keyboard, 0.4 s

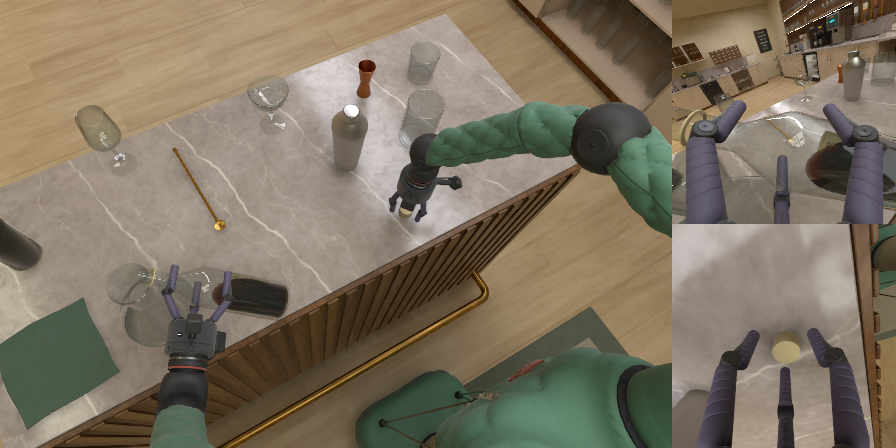R 215 1021 524, 0 100 0, 60 0 -80, 63. L -222 823 274, 1 0 100, 98 -21 -1, 93. Camera 1047, 3 91 42, 100 -4 0

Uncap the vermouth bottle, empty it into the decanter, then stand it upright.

L> x9
